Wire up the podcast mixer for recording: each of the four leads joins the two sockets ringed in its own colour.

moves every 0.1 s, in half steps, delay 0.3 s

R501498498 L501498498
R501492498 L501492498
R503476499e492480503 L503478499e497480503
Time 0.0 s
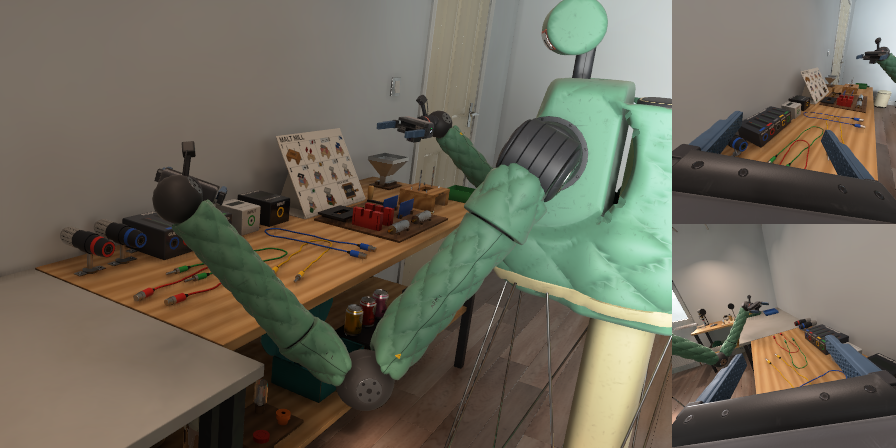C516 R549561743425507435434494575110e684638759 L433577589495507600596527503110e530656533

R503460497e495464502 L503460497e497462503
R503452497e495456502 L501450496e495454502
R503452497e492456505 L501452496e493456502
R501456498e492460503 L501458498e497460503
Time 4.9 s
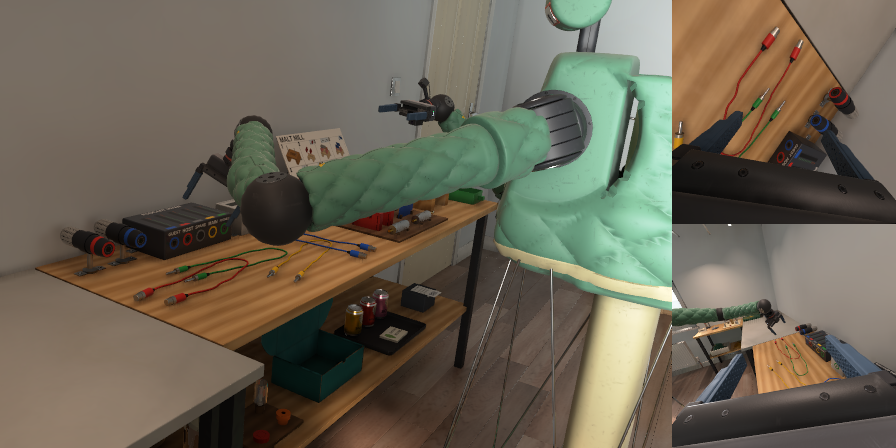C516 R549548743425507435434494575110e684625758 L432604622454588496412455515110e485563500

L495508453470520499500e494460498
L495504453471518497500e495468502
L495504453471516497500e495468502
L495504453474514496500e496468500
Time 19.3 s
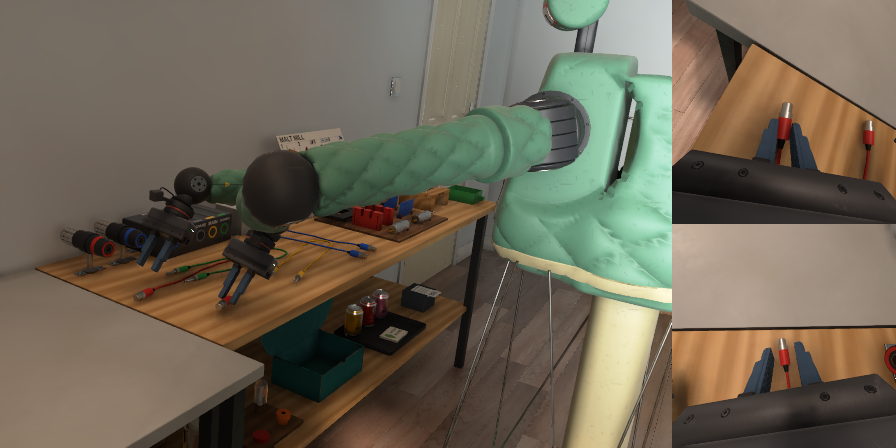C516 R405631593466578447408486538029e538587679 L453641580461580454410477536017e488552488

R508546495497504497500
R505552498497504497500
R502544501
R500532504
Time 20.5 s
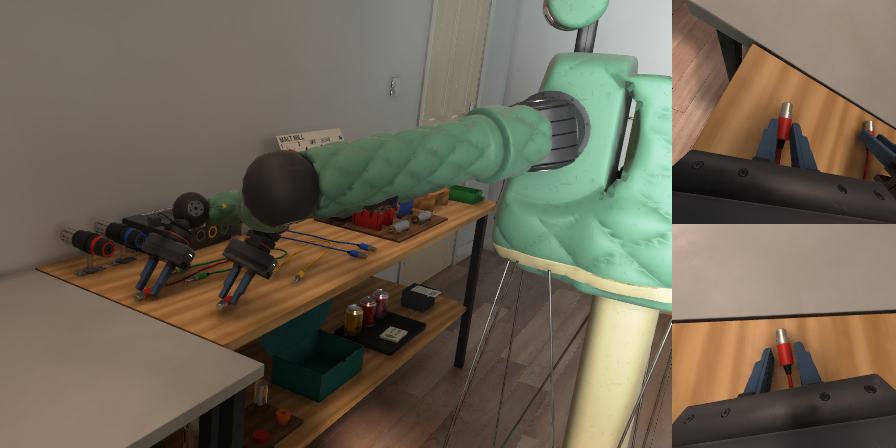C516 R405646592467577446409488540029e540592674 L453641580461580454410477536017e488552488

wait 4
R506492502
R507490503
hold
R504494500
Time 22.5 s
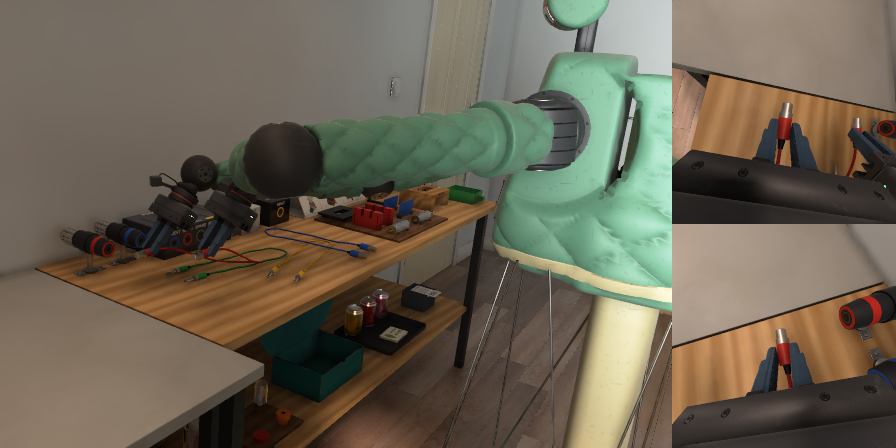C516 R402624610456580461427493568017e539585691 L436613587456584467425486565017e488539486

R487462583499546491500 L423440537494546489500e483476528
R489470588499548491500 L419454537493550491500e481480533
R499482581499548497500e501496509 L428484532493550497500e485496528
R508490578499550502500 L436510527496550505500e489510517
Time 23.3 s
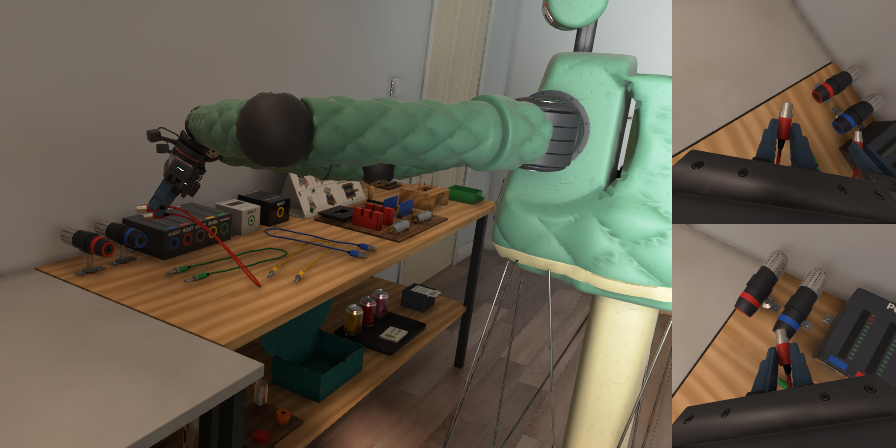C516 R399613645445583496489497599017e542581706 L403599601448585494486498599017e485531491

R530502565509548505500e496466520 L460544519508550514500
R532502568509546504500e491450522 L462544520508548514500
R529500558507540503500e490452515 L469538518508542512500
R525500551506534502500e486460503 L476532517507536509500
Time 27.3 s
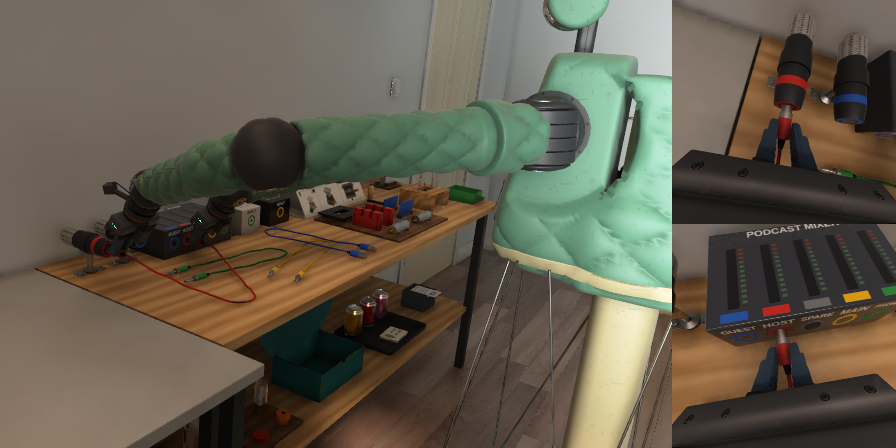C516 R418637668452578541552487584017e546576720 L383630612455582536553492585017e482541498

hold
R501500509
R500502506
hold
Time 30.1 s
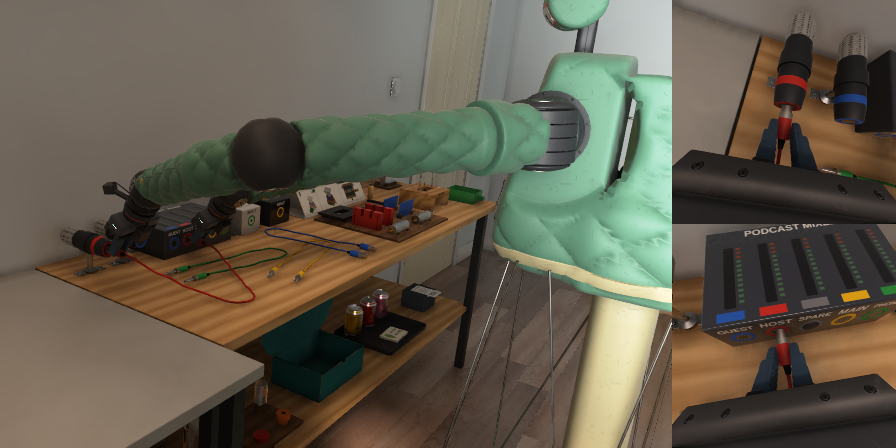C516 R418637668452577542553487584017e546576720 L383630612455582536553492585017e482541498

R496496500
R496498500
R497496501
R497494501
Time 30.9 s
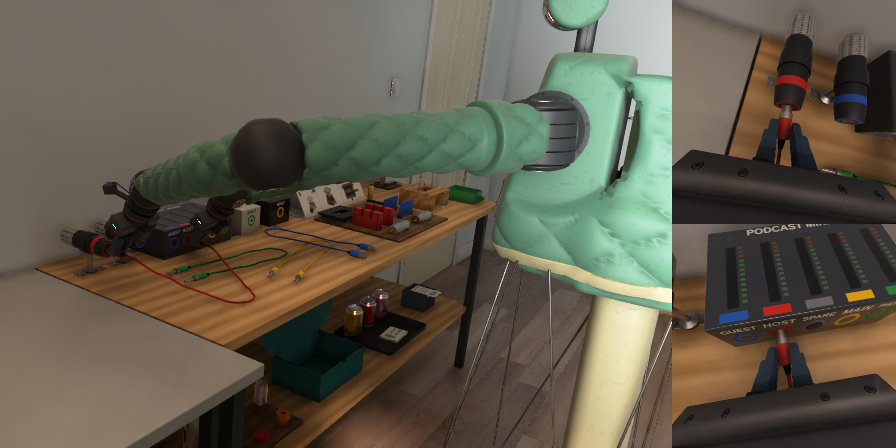C516 R417638668452578542552487584017e545576720 L383630612455582536553492585017e482541498

R499494502499500504500
R499494502499498504500
R499494504
R496496505501498503500
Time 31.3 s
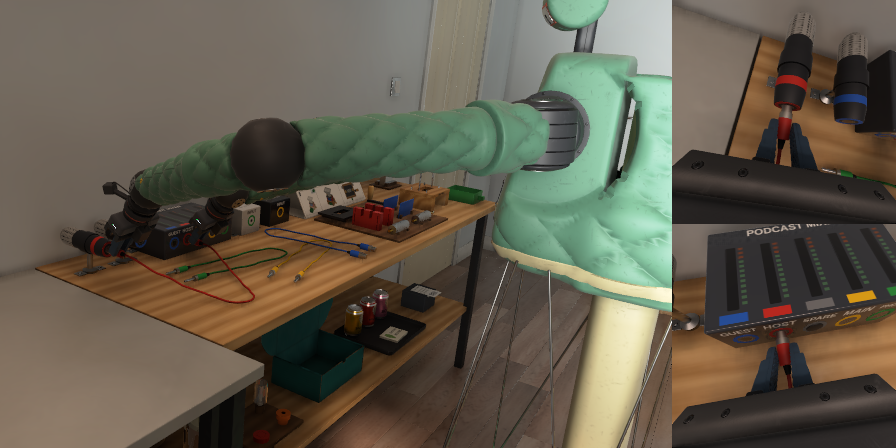C516 R417638668452577541553488584017e546576720 L383630612455582536553492585017e482541498

R496496505
R496496505502500505500
R496494505
R495494507
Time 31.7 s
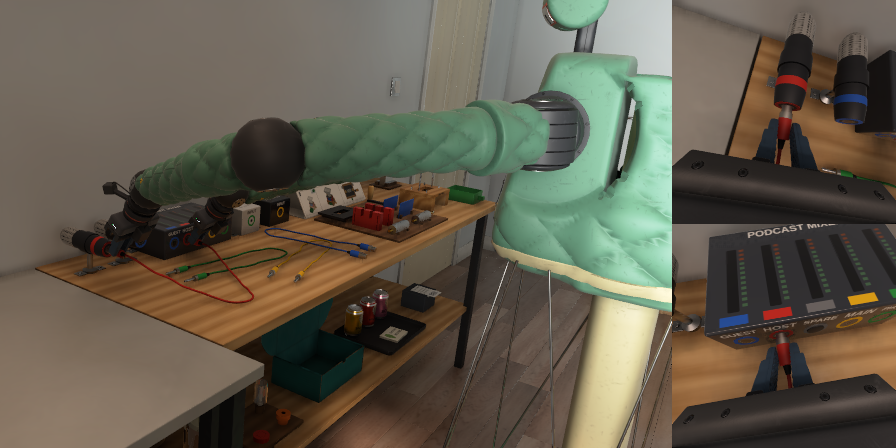C516 R416638669451577540552489585017e546576720 L383630612455582536553492585017e482541498

R493494506
R495496509
R493496508
hold
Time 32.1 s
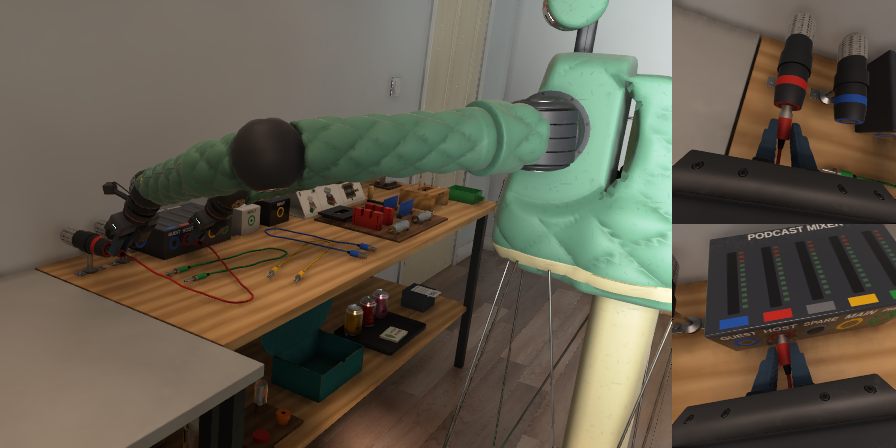C516 R416638669451577541552489585017e546576720 L383630612455582536553492585017e482541498

R495496509
R494498510
R492498510
R492498510501500503500
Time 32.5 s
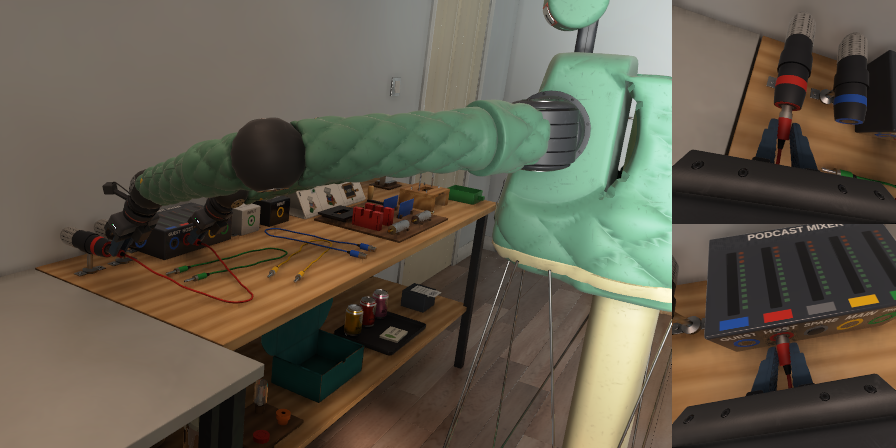C516 R416638669451577541552489585017e546576720 L383630612455582536553492585017e482541498

R494496510
R494496510
hold
R494498510501500503500
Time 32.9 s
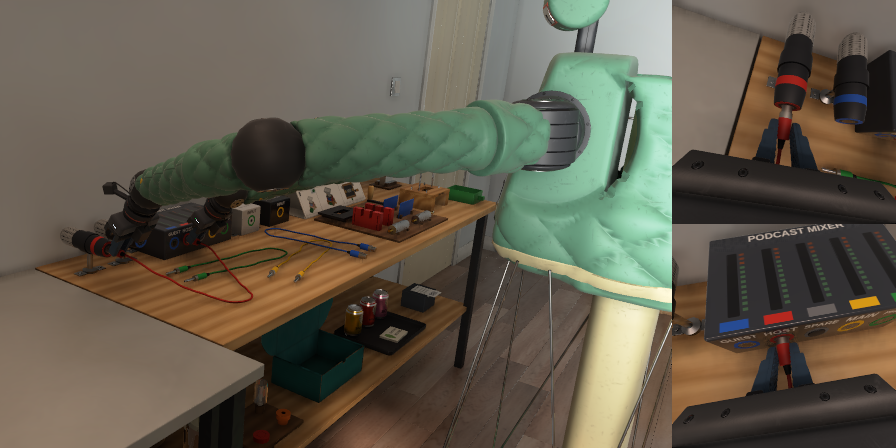C516 R415638669451577540552489585017e545576719 L383630612455582536553492585017e482541498

R492498510
hold
R502496501500500500500 L502496501500500500500
hold
hold
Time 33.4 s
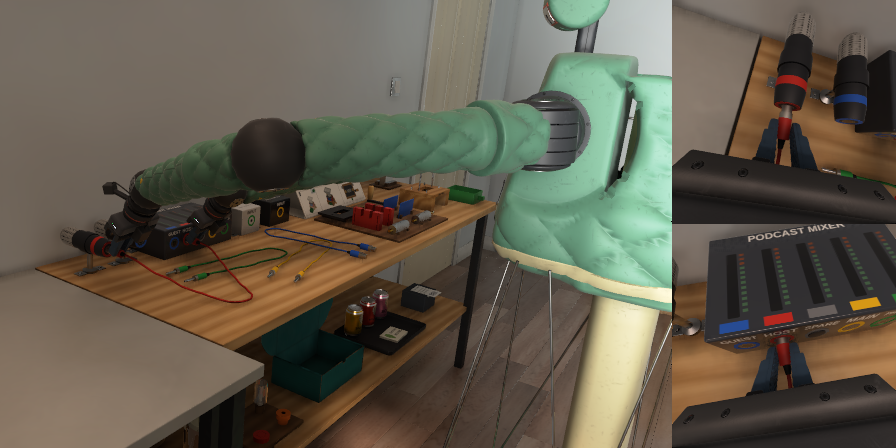C516 R415638669451577540552489585017e545576719 L383630612455582536553492585017e482541498

hold
hold
L495496507
L487496512
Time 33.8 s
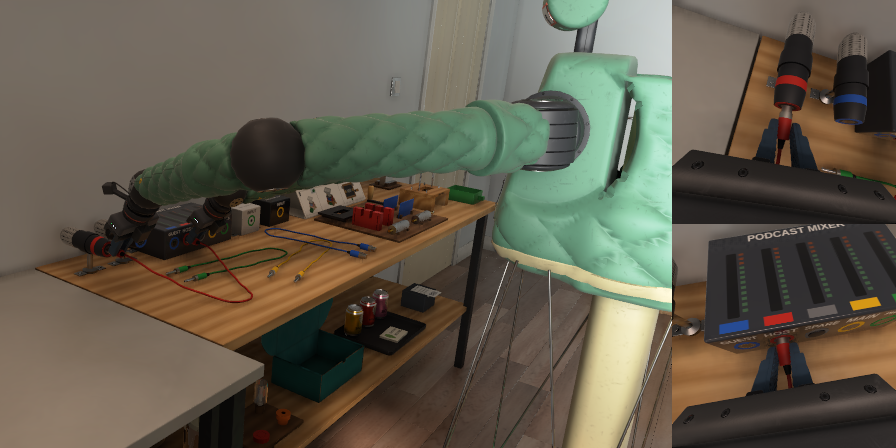C516 R415638669451577540552489585017e545576719 L383630612455582536553492585017e482541498

L482496514
L479496515
L484496513
hold
R503496499
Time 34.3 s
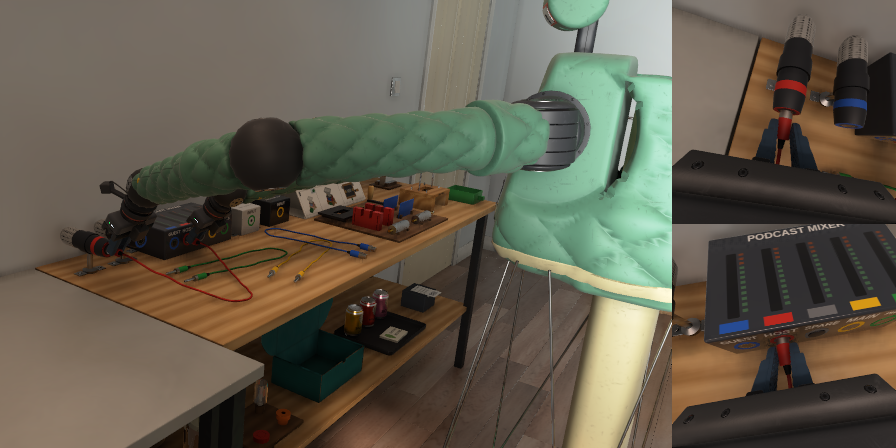C516 R415638669451577540552489585017e545576719 L380630613456583536553492584018e481541501

hold
L487496510
R504496500 L496496505
R505496498 L504496500
L506496500
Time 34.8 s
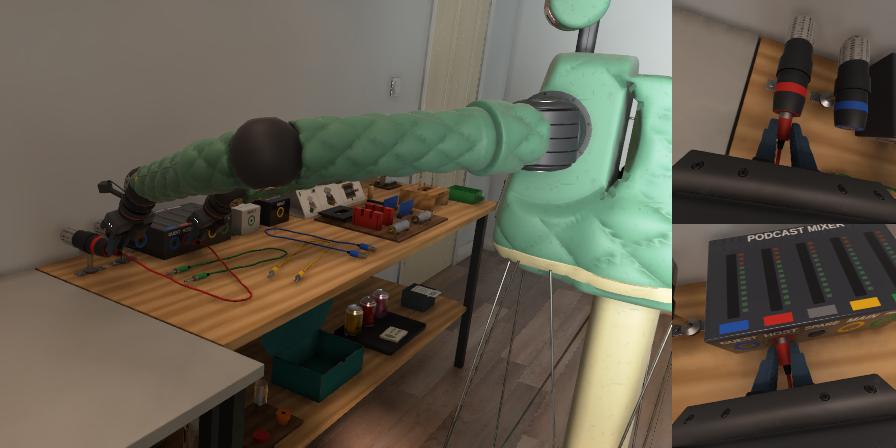C516 R415638669451577540552489585017e545576719 L380630613457583535553492585017e481541501

R506496500
hold
hold
hold
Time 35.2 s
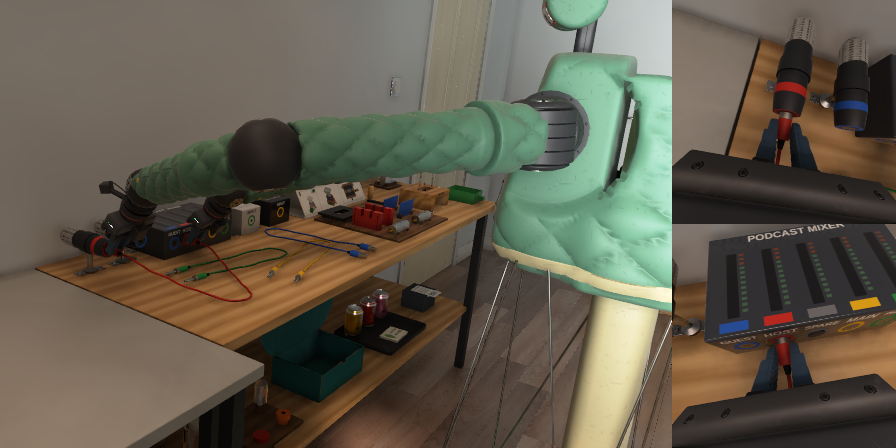C516 R415638669451577540552489585017e546576720 L380630613455582536552492585017e481542500

hold
hold
R504496501500500500500
R504496501500500500513 L503496503500502500513
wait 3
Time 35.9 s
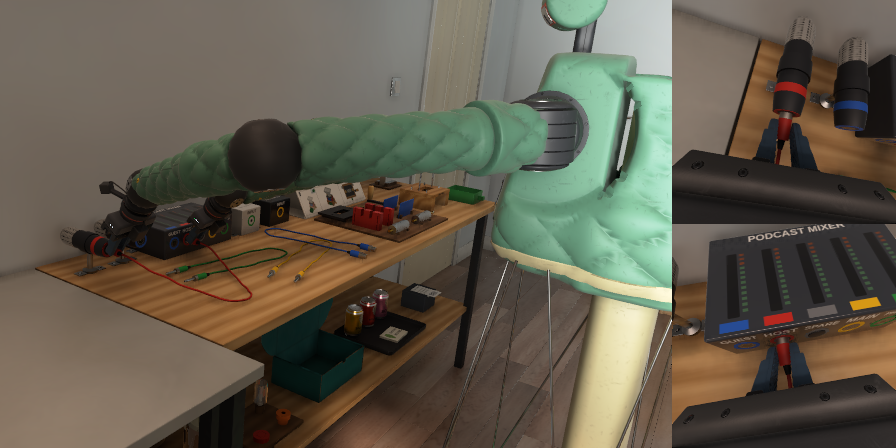C516 R415638669451577540552489585017e546576720 L380630613455582536553492585017e481542500

R501498503
hold
hold
hold
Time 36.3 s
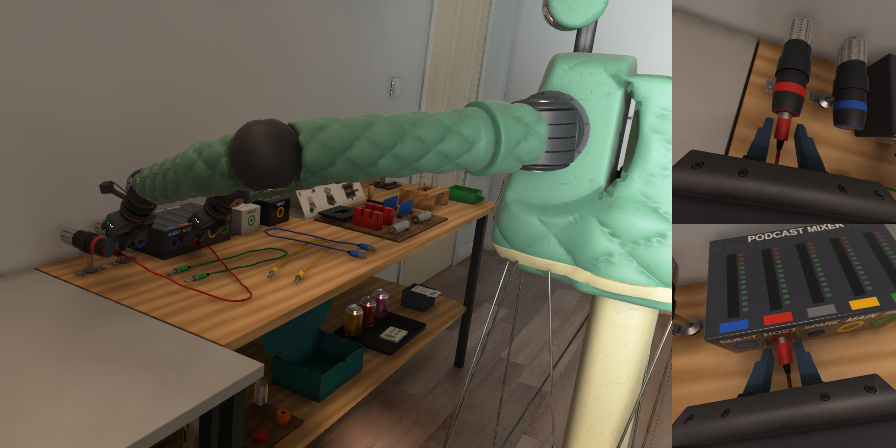C516 R415637669451577540552489585030e546576720 L381630613455582536553492584030e481542500

hold
hold
hold
L504496500
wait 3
R518472486 L519468490500498500500
R531450476500496500500 L535442481499494502500
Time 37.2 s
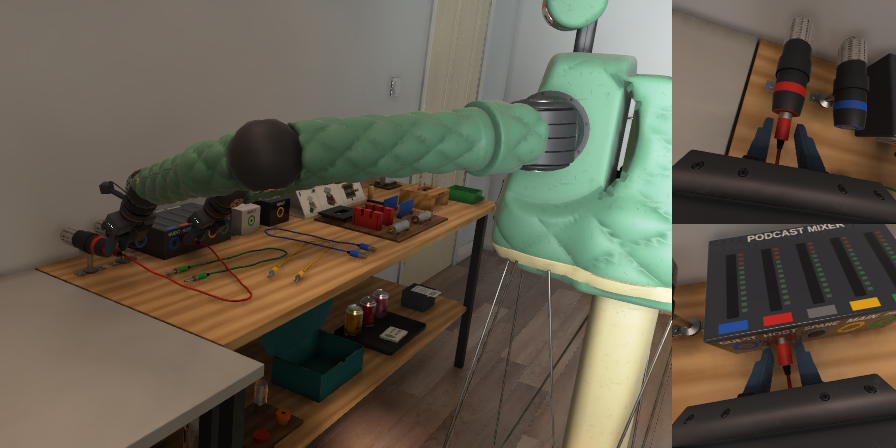C516 R415638670451577540552489585030e546576720 L381630613455582536553492584030e481542500

R519448478497478501500 L549430489499478504500
R497462486495460502497 L553434508497462503497e495482509
R480476496495452502500 L550442521495454502500e484486530
R473486498495450502500 L544452526496450505500e481492538
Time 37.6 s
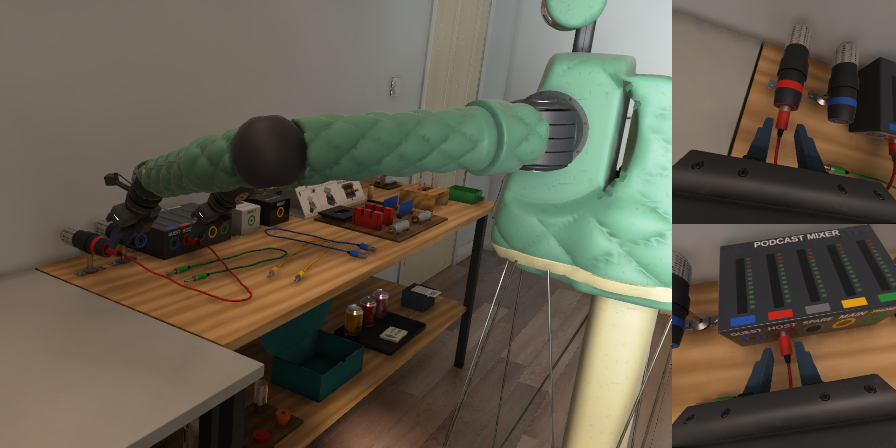C516 R418630666448577536546490588030e547573724 L387621611452581532546493588030e484538493

R473488498495448502500 L544458524496448505500e477494549
R475486497495448502500 L546462520495450502500e475496554
R478488496493448502500 L550472520495452502500e471496564
R480492496494450500500e498500499 L551484522495452502500
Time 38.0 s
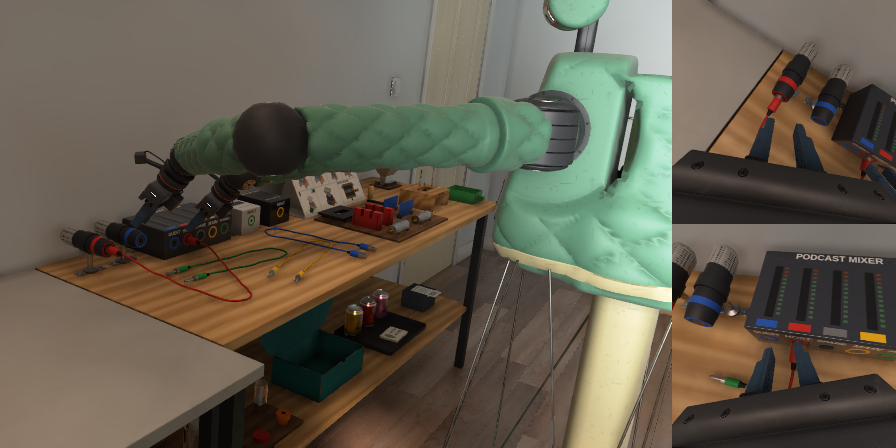C516 R414627665438577515515493599027e550571730 L395611614442580513517496599027e483535496

R479490498496450500500e494494489 L555494524496450500500e470510576
R482488497496450500500e490498481 L558508522496450499500e475522576
R486494497496448500500e486510475 L561536519499450497500e477536577
R484488496497448501500 L559548521501450498500e478542577
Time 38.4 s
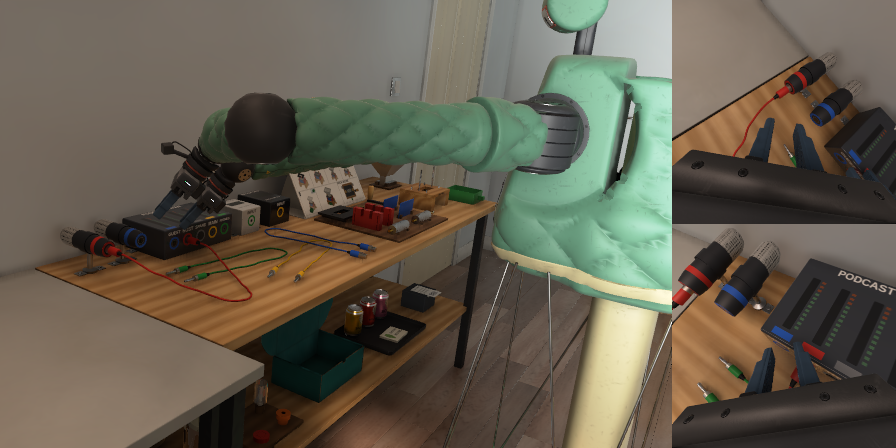C516 R407625664438577485472497596027e551567735 L407606619441579486475499597027e477533509

R486486497497452501500 L559562521501452498500e482546574
R489486496498454499500 L557570520501454498500
R494486500498460499500 L548564514498462499500
R495484496498466499500 L540554513498470499500
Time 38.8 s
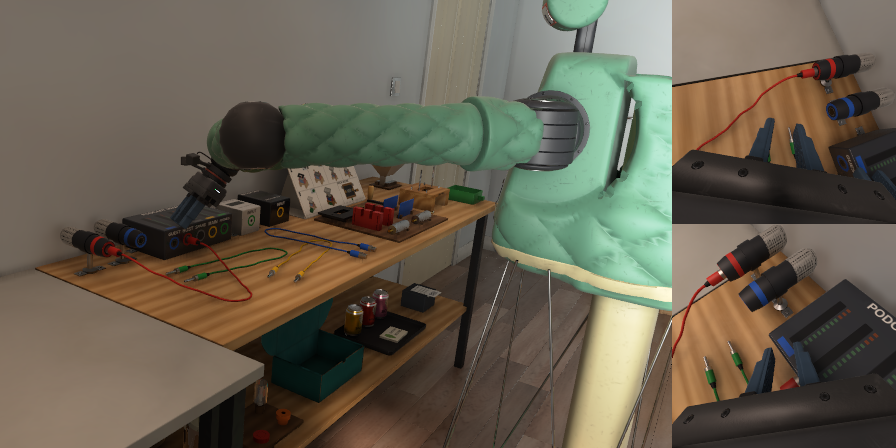C516 R403624663449577461438499579027e550569732 L420617624452580466441499581027e473540523

R498488499500476500500 L531540510500478500500
R501490498499486502500 L521526506500486500500
R502492501
R503496503500498500500 L506500502
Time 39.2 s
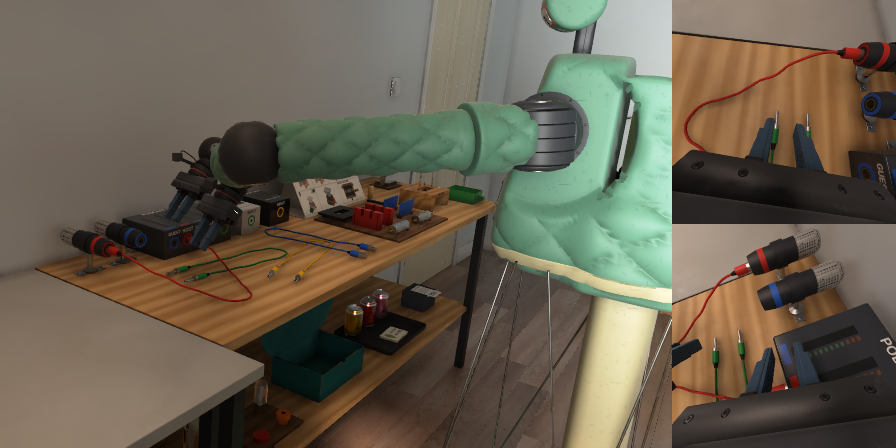C516 R401622663461577449421501561027e546570725 L428630626462580455424500564027e472549532

hold
hold
hold
hold
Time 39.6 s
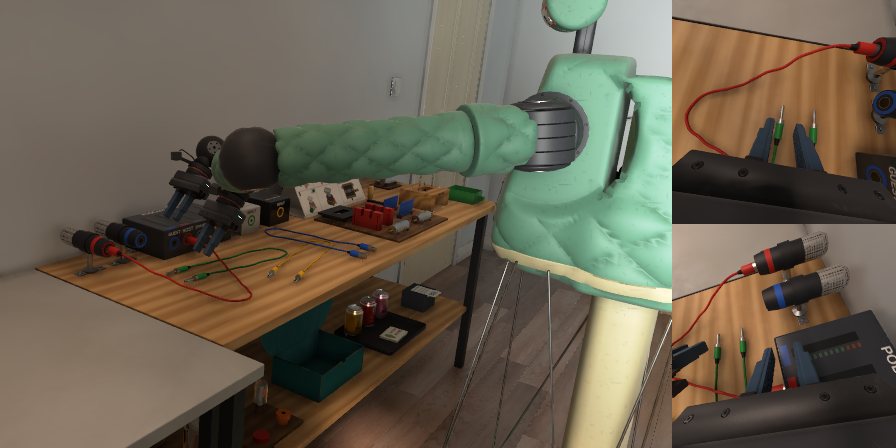C516 R401622663462576447419501558027e546570724 L429632627463580454422500562027e472550533

L502498501
L500498500
hold
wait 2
L503524499502498501500
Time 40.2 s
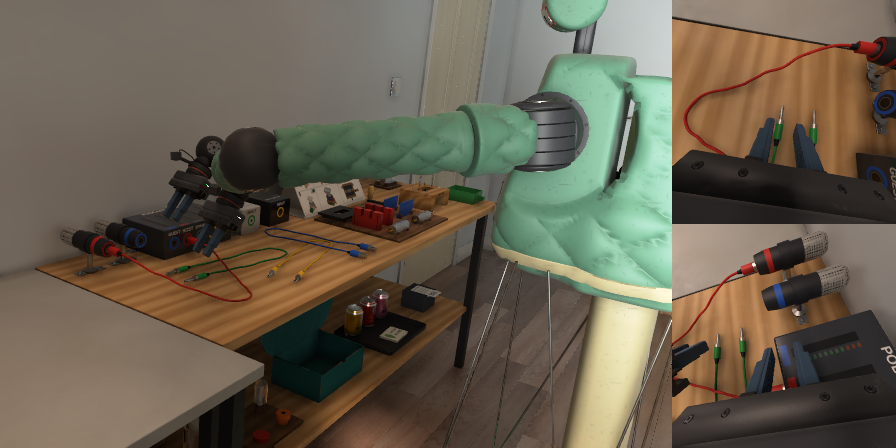C516 R401622663462576447419500559027e546570724 L429632627463580454422500562027e472550533

L503550497
L503554499
L502542501500500500500
L502534501e501522526
L504524501e500514522
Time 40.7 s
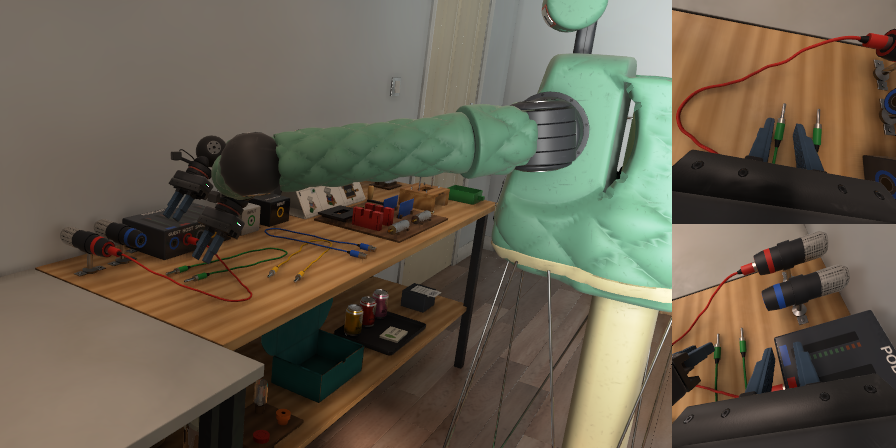C516 R401622663462576447419500559027e545570724 L429639626463581454421499562027e472555534

L504510500500500500500
R504496500
L502496501500500500473
hold
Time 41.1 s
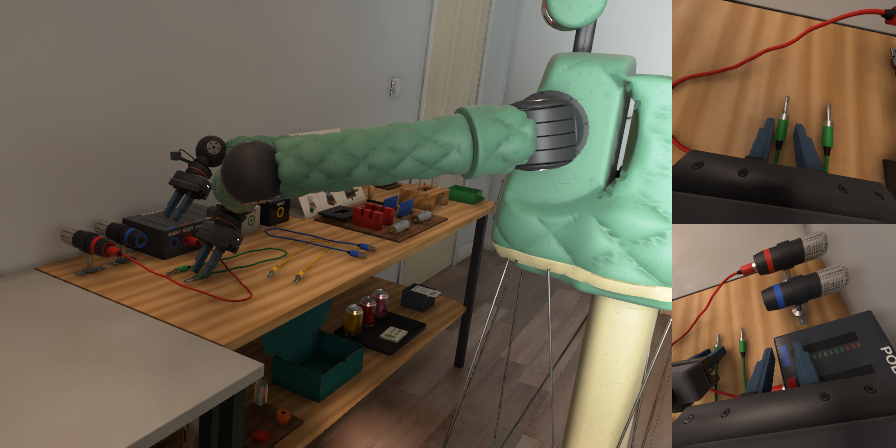C516 R401622663462576447419500559027e546570724 L429647626464581454421500562027e473557535

hold
hold
hold
hold
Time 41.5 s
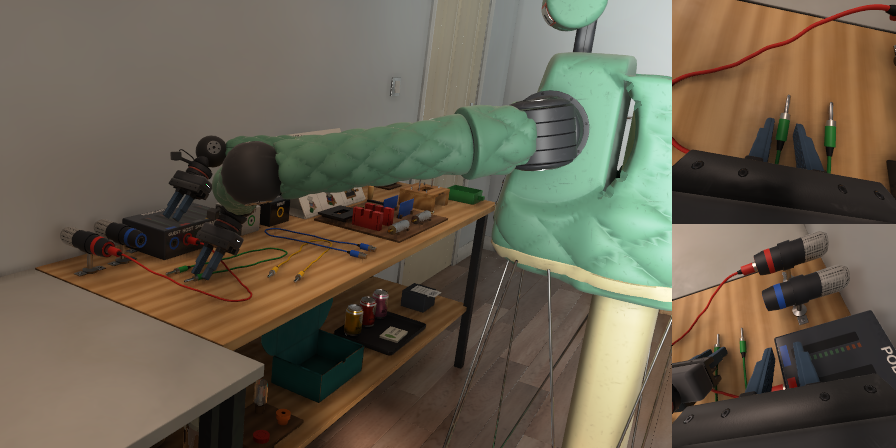C516 R401622663462576447419500559027e546570724 L429647626464581454421500562016e473557535

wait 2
R514502482 L514482486502500501500
R523510462499500502500 L528470468503500503500
R533516442499500504500 L537472450502500505500
R538520431497502503500 L544480442502500505500
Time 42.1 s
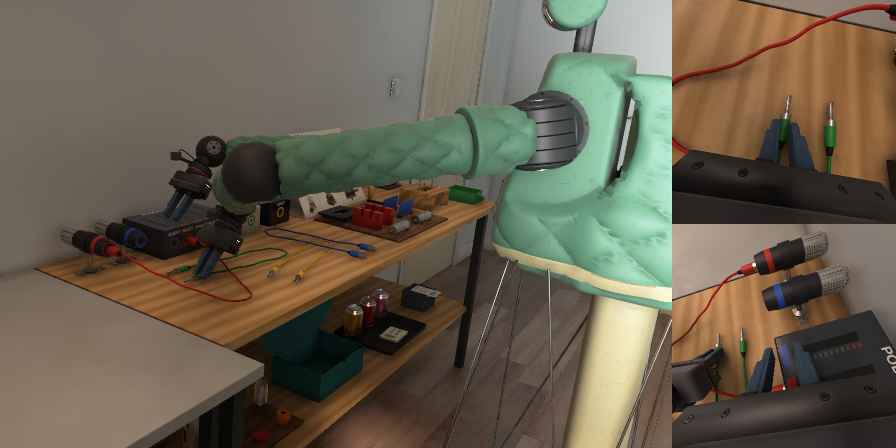C516 R402622661462576447419501559027e546570724 L430646625464581454421499562013e473556533

R538520429497502503500 L544486442503500503500
R537520433497500503500 L543490446503498503500
R531516443 L535492454503498503500e511494459
R526514456497500501500 L529494464501500503500e509496471
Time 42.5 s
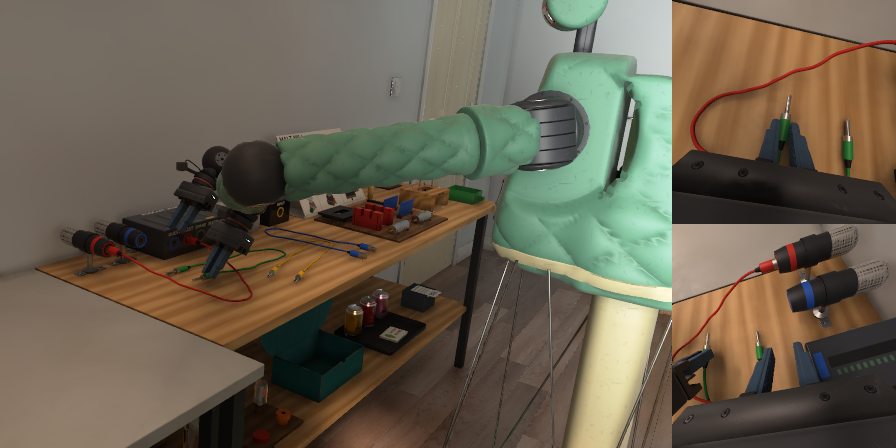C516 R409627647460574446419500559027e548575726 L438642613460581457422495562013e476554519

R519506469497500503500 L522494476501500503500
R514504480 L515496482
R509500488 L510496491
hold
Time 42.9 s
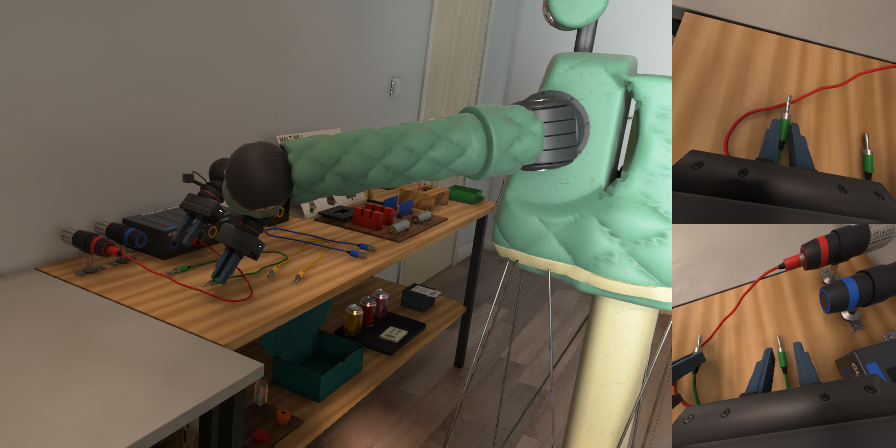C516 R414631637459573445420500559027e550578726 L444641605459581458421492561013e478553510

hold
hold
R506524500506498496500
R508552501509496493500
R504556500507496494500
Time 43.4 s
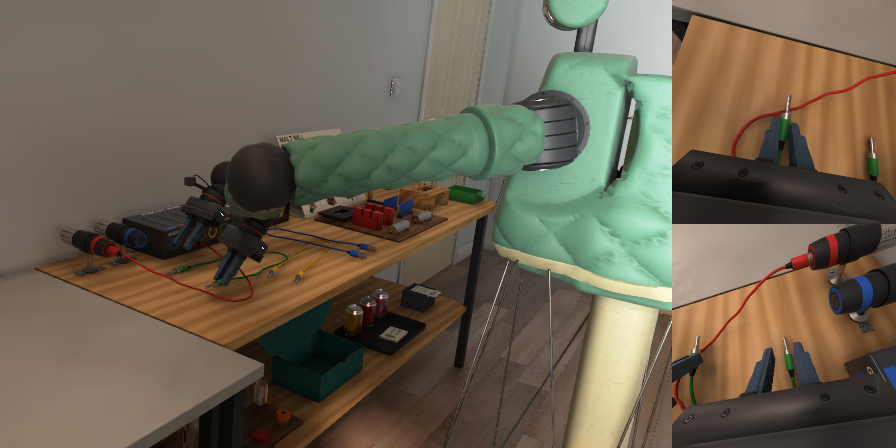C516 R415631635459572445419499559027e550579725 L445641604459581458421492561013e479553509

R504546501
R504532501
R504522501
R504508501
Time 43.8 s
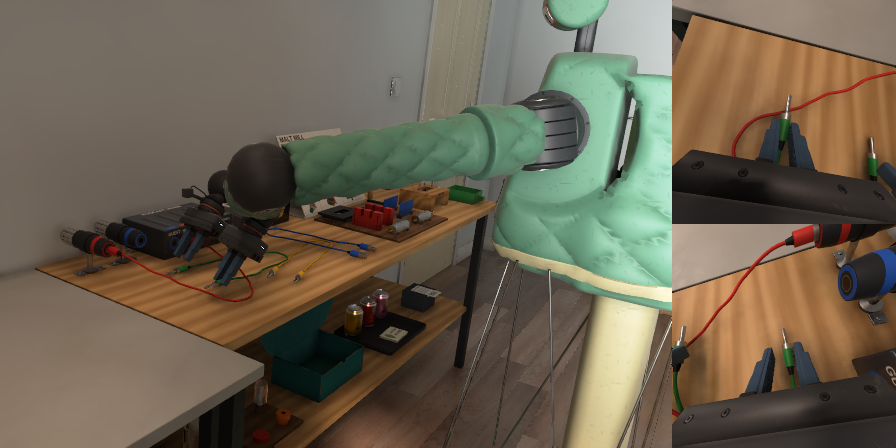C516 R415642635463576447418500557027e549582721 L445641604459581458421492561013e479553509

hold
R502496501
R503496499500500500473
hold
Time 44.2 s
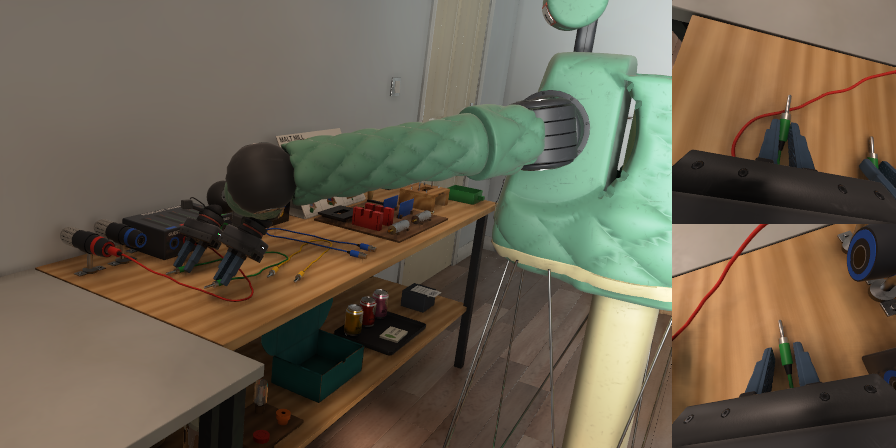C516 R415647635463577447418500557027e549584720 L445641604459581458421492561013e479553509

hold
hold
hold
hold
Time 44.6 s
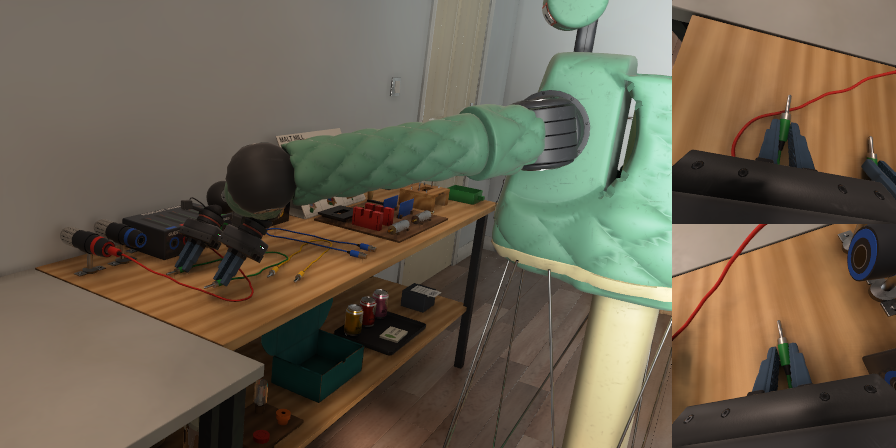C516 R415647635463577447418500557013e549584720 L445641604459581458421492561013e479553509

R502464501 L503464499
R498430499502504501500 L500432496500504500500
R479406494503518499500 L494414483498518499500
R463402486503532497500 L488412470499532497500e517450446
R452402481503540497500 L482412459499540497500
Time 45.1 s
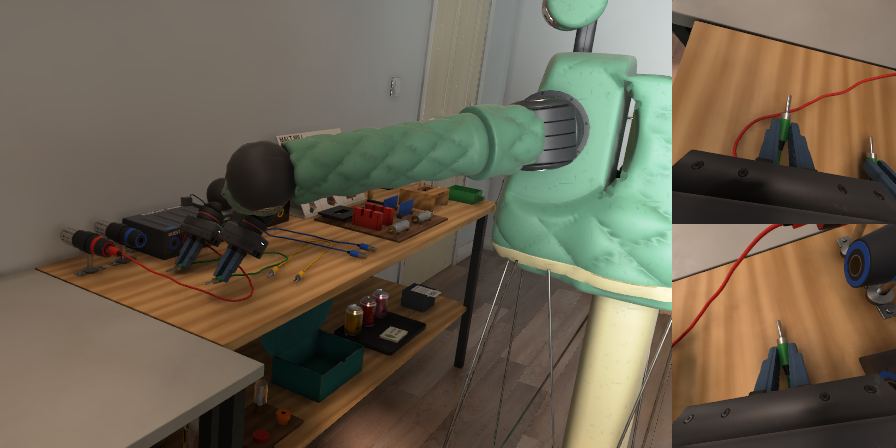C516 R415642635463577447418500558013e549583720 L445636604459581458422492562013e479552508

R450404485503544497500 L481414460497542497500
R457398490503544497500 L484412468497542497500
R466394493503544497500 L487406478497544497500
R475394497503542497500 L493406484497542497500
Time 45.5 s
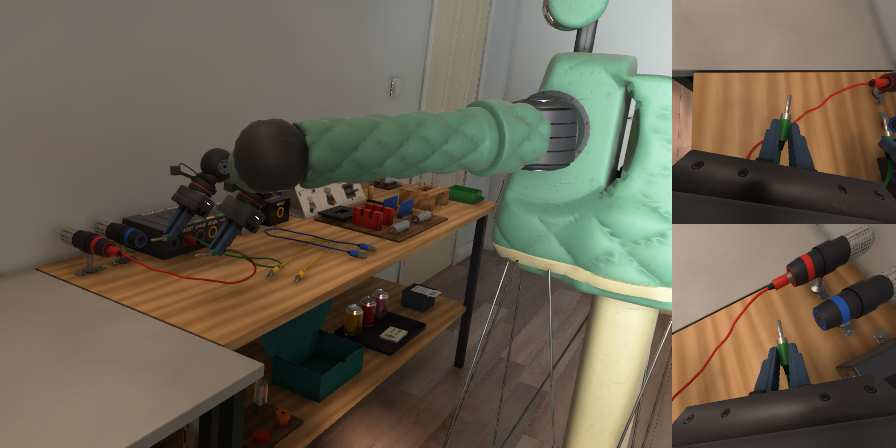C516 R405620632452579461438500578013e541564718 L441616596450581470442494581013e485539491

R481392499503540497500 L496404488496540499500
R486398499501536496500 L495408490496536499500
R490408498501534496500 L497416492496532499500
R493426502501528496500 L497432497498526499500e518478477
